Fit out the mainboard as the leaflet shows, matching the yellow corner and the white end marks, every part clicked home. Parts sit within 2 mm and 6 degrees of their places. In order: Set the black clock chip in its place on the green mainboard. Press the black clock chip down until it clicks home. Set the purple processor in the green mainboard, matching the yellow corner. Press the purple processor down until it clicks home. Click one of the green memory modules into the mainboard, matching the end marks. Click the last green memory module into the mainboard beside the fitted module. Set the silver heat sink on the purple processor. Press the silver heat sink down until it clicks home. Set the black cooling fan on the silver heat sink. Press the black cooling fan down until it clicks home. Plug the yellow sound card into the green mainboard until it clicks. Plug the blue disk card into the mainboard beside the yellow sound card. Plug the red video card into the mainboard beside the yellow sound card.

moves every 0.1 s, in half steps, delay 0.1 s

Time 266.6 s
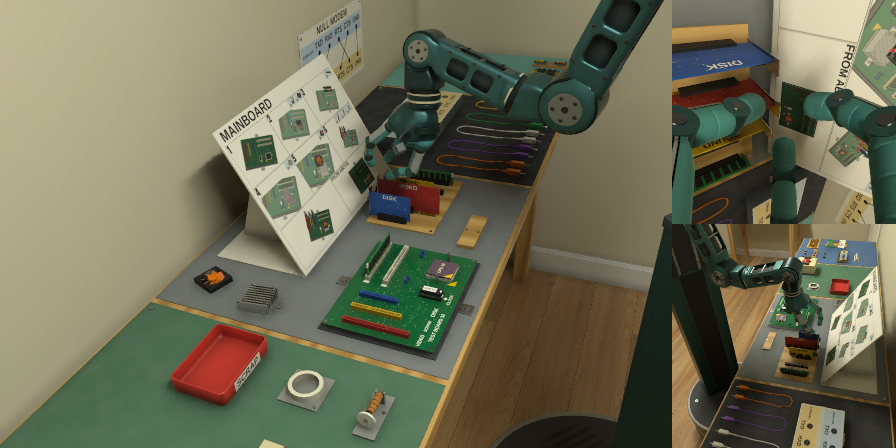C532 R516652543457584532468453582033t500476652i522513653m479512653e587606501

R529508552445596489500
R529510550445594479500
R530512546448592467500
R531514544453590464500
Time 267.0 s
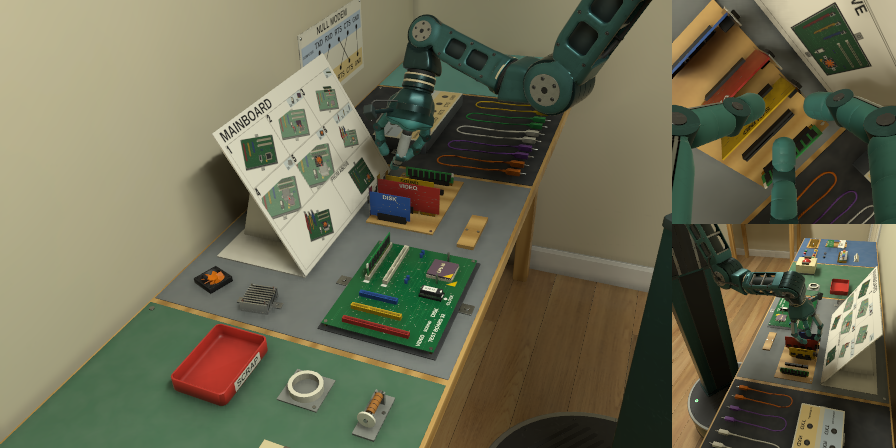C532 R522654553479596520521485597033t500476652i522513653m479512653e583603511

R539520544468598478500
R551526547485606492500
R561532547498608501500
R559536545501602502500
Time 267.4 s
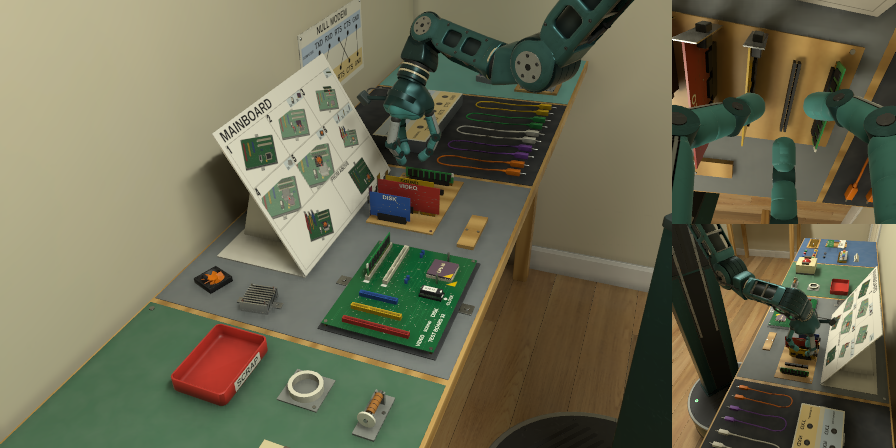C532 R530659562502600500578499562033t500476652i522513653m479512653e583599519

R544540533501576502500
R524540520502548500500
R510528511502524500500
R503514503
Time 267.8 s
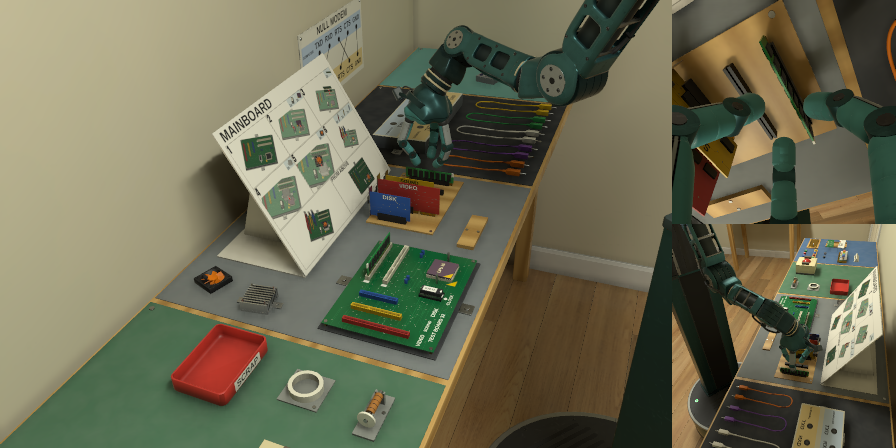C532 R540666569500600499599500511033t500476652i522513653m479512653e591603515

hold
hold
hold
hold
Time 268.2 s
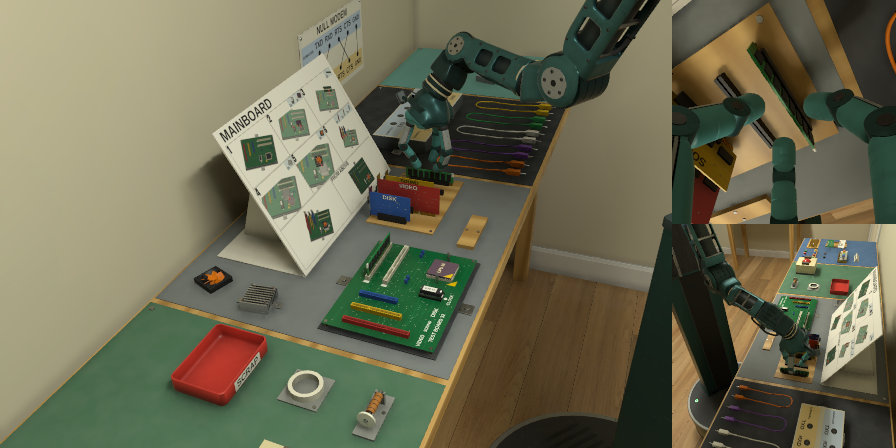C532 R540668569500600500600500507033t500476652i522513653m479512653e591604514

R498508500t500505500i495497500m504497500
R498518500500500498500
R498522500t500505500i495497500m504497500
R500522500t500505500i495497500m505497500
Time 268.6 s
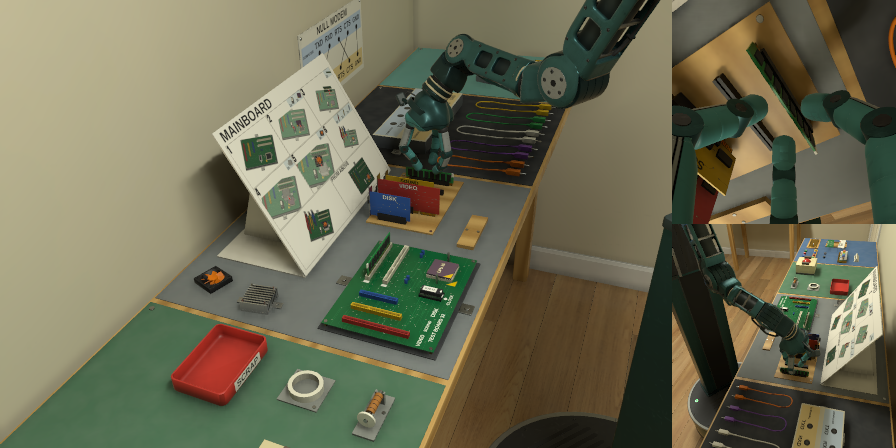C532 R540669569500600500600500507026t500479652i519511653m481511653e591604514

R500518498t500505500i495497500m505497500
R500514500t500505500i495497500m505497500
R500508500t500505500i494497499m505497500
Rt500505500i494497499m505497500
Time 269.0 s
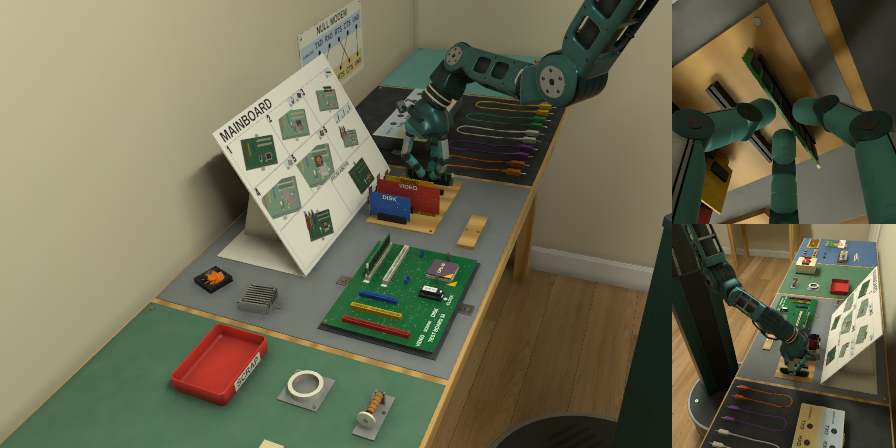C532 R540673569501600500600499507014t500485652i513508653m486508653e591603515

Rt500505500i495497500m505497500
Rt500501500i499499500m501499500
Rt500516491i479488485m521488485
Rt500530478i463479464m537479464
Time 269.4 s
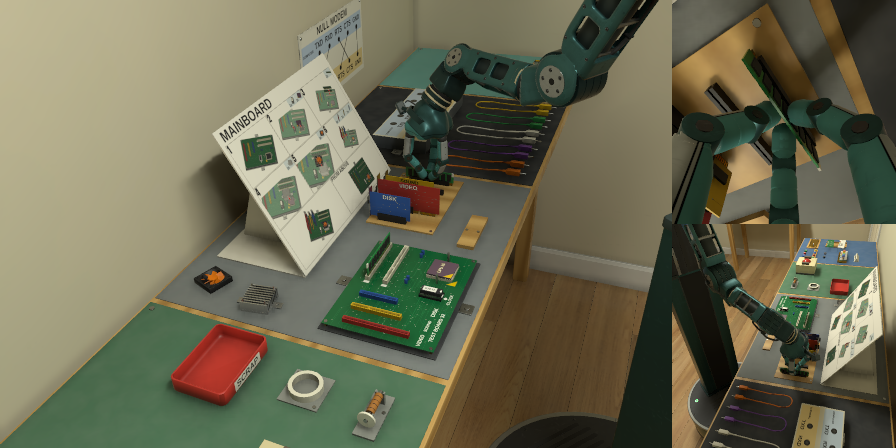C532 R540674569500600500600500507007t500489653i511506654m490506654e591603515

Rt500538466i455474444m543475445
Rt500534469i456474445m541477449
Ri456474446m540477450
Rt500532472
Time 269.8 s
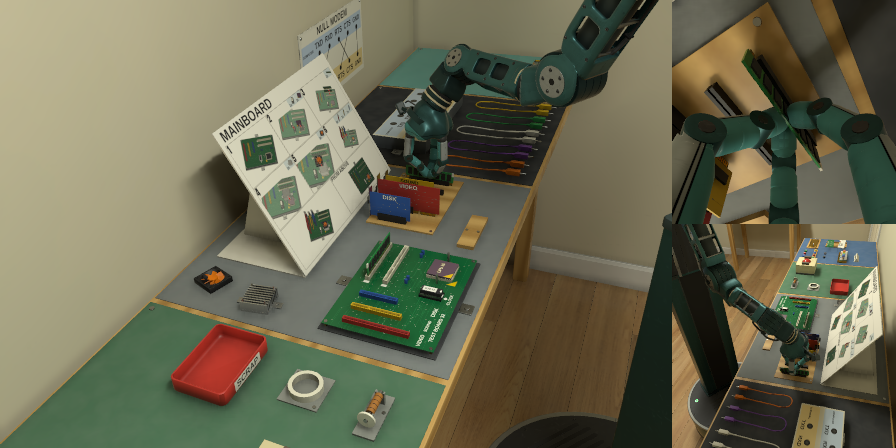C532 R540674569501600500600499507000t500495649i509505652m494503650e591603515

hold
hold
R500488502
R500476500500496500500
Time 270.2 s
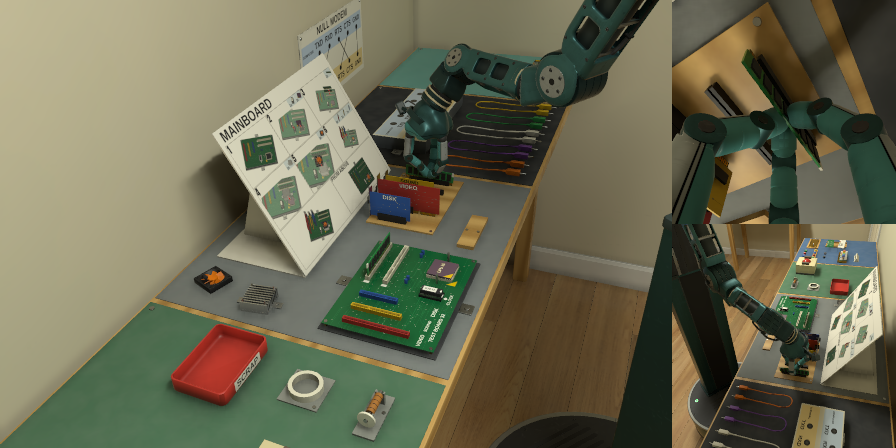C532 R540673569500600500600500507000t500495649i509505652m494503650e591603515

R500460498500480500500
R499450494500458500500
R496436481500430500500
R496432464502408500500
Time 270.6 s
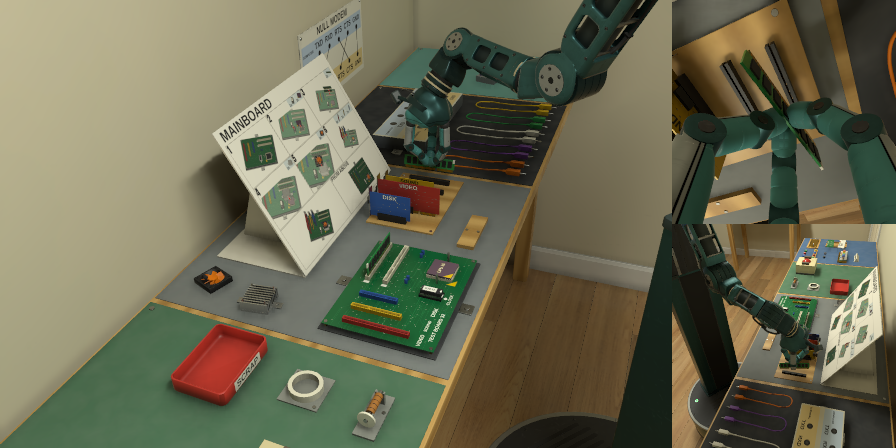C532 R540665568500600501596500527000t500495649i509505652m494503650e591603515

R495444450517402508500
R496464439532404520500
R498482432545408525500
R498490432552410525500
